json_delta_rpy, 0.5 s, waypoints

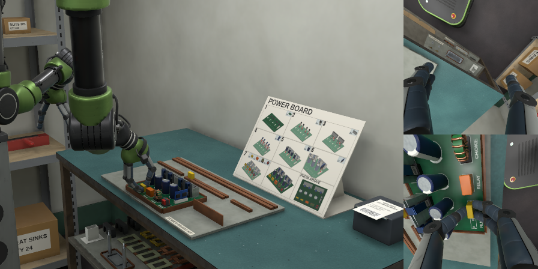R 421 67 42, 18 -3 -98, -97 16 -18, 7, tips 0 -13 145, 12 11 147, -12 11 146. L 324 412 175, 0 0 -100, -35 94 0, 126, tips 0 75 145, 12 -74 147, -12 -74 147. Base. Camera -493 -1193 654, 65 71 -28, 73 -68 0

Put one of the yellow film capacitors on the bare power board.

{"right": {"position": {"x": -0.2, "y": 0.0, "z": -0.5}, "rotation": {"roll": 0.3, "pitch": 0.5, "yaw": 0.7}, "grip": 0.09, "thumb": {"thumb_x": 0.0, "thumb_y": -2.8, "thumb_z": 0.2}, "index": {"index_x": 0.0, "index_y": 2.9, "index_z": 0.3}, "middle": {"middle_x": 0.0, "middle_y": 3.0, "middle_z": 0.2}}, "left": {"position": {"x": -0.3, "y": -0.8, "z": 0.3}}, "base": {"forward": 0.0, "left": 0.2, "turn_left": 0.0}}
